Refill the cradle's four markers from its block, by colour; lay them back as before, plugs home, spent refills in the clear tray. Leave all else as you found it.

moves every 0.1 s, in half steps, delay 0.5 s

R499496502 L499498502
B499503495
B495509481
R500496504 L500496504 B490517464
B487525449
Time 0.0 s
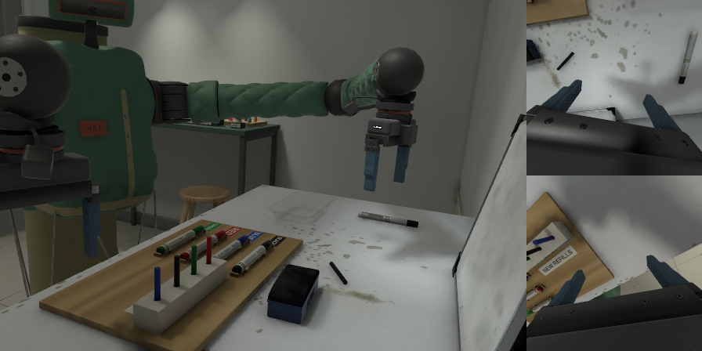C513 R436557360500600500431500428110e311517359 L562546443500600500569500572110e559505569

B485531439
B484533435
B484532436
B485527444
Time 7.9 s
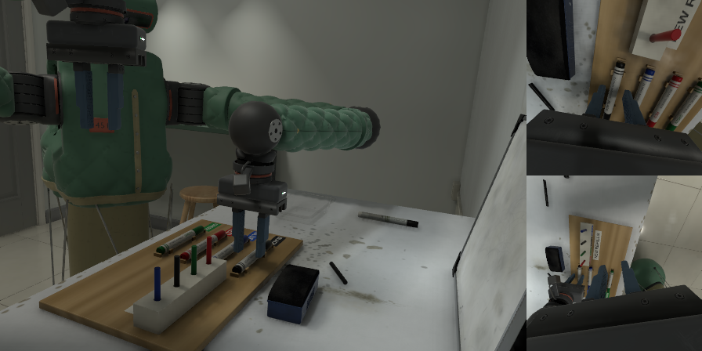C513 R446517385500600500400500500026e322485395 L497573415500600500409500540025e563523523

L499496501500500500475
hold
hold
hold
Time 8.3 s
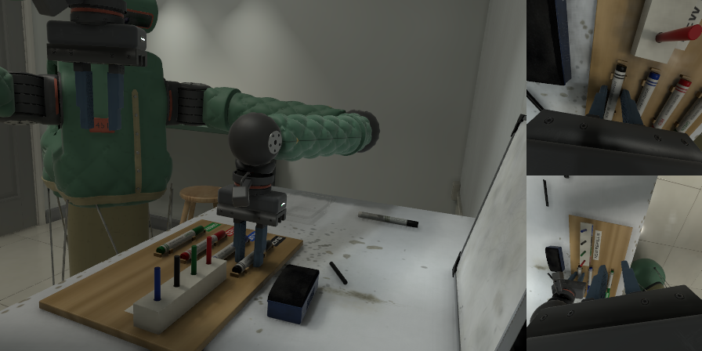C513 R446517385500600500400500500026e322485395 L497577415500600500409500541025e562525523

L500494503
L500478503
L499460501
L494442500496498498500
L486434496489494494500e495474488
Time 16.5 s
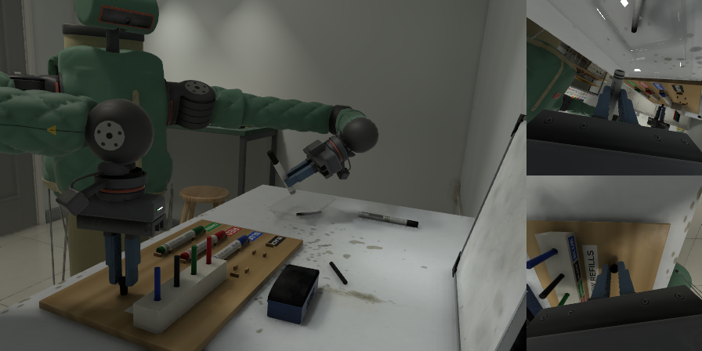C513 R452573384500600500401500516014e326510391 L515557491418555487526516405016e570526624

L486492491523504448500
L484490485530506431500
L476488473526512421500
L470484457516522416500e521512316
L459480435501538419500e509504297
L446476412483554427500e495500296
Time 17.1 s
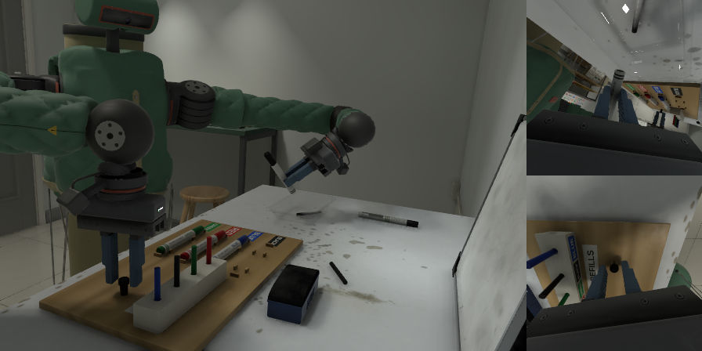C513 R452573384500600500401500516026e326510391 L514557490424564490528518406016e571527621

L434480393466570447500e487506332
R497492503 L429484384455580468500e482512377
R500476503 L425488382450584477500e483518411
R500456503 L421490380449584478500e479524419
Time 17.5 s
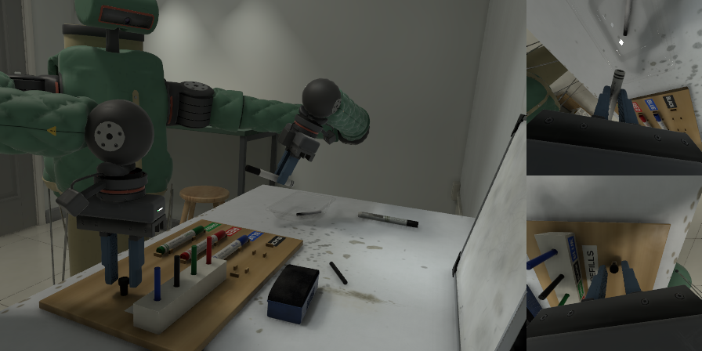C513 R452573384500600500401500516026e326510391 L510556484469595508530518406016e576530593

R500420500 L418490380449578473500e478524424
R501396499500498500500 L416494382448572469500e475526426
R526398490500490500500 L415492386446562463500
R555422483500482500500e571470501 L412494388443556457500
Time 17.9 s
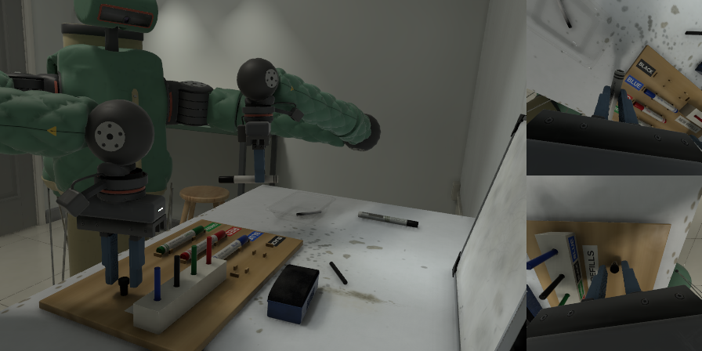C513 R453573384500600500401500516026e326509391 L498552463509599491487493401016e574530559

R584456474500476500500e598482502 L409494388439552450500
R592492472500472500500 L410498395438546448500
R571522480500478500500 L411506403439542450500
R535536491499488499500 L417512413446536454500
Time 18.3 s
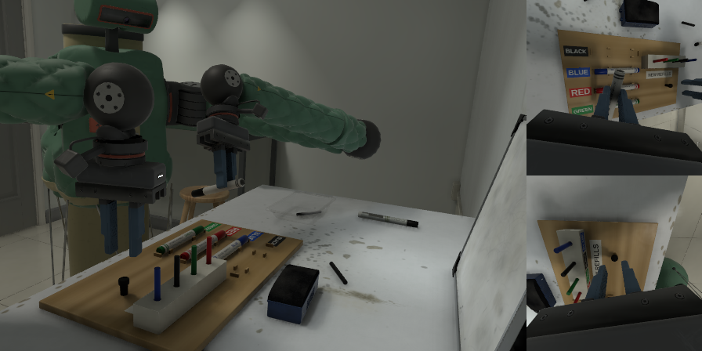C513 R453562384500600500401500516026e326503392 L484551441512589456439471426016e569533541

R507532496 L436520440462526467500
R500518500 L458528465476518479500
R499506501 L482522486
hold
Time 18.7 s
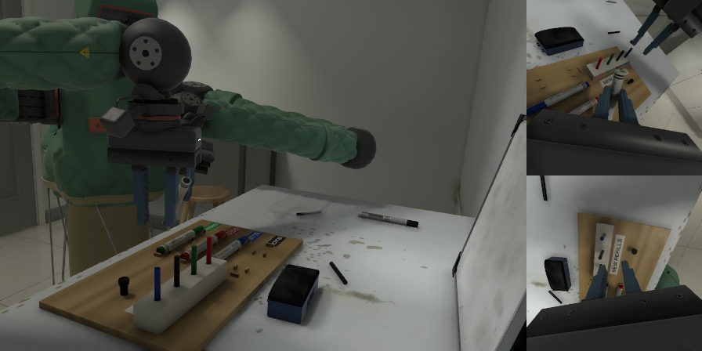C513 R468549379500600501400500500026e342498392 L463549414512554416406479473016e562538525

L500500500500500500500
hold
hold
hold
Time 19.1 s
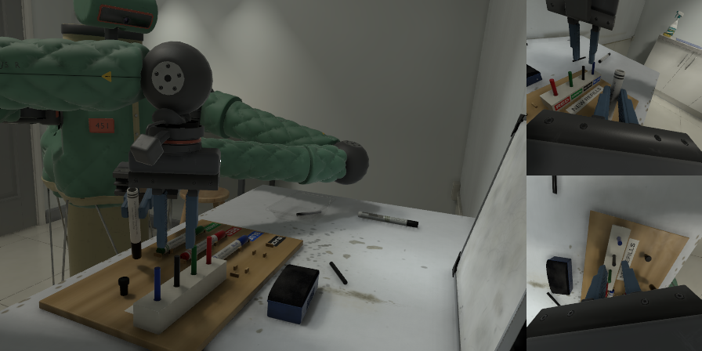C513 R473555377500600500400500494026e347502392 L451552401505527404400497494016e556547517

hold
hold
hold
R500496503 L500498503
hold
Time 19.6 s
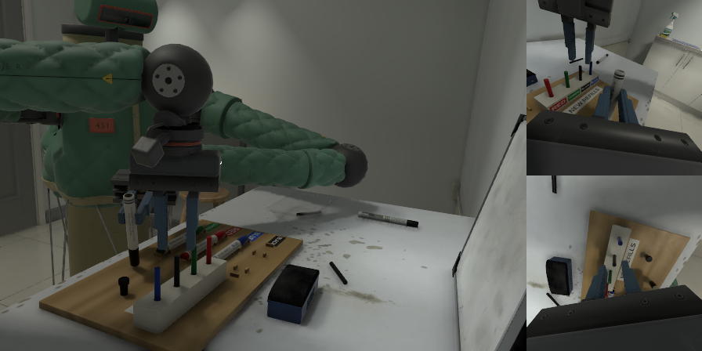C513 R473555377500600500400500494026e347502392 L450554400503524403400500497016e556548517

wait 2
R498510504500500500490
R498522507
R498526504
R499522501e513516499
R499514501e511506501
Re511506501
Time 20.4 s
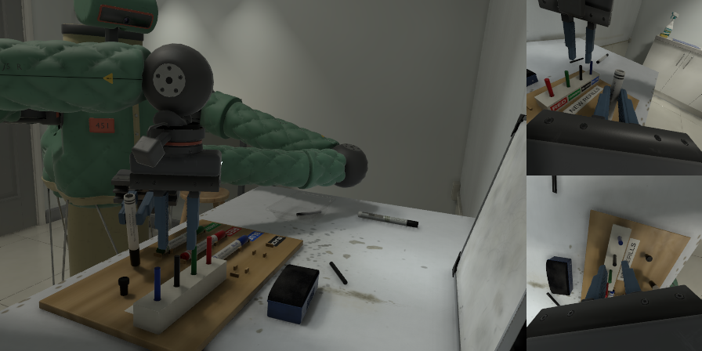C513 R473555378500600500400500494026e347502392 L450555400503524403400500497016e556548517

hold
hold
R499496501500500500497
hold
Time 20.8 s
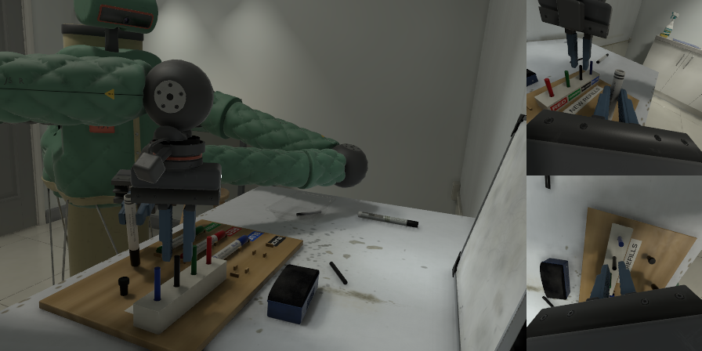C513 R473561378500600500400500494016e347505392 L450555400503524403400500497016e556548517

hold
R499496501500500500497
hold
R499496501500500500497
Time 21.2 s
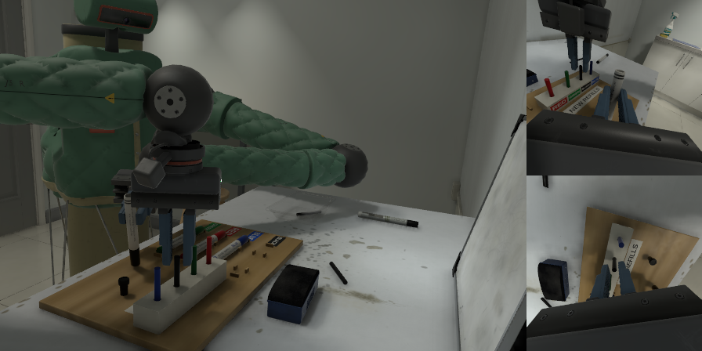C513 R473561378500600500400500494016e347504392 L450554400503524403400500497016e556548517

hold
hold
R499494501
R499478501
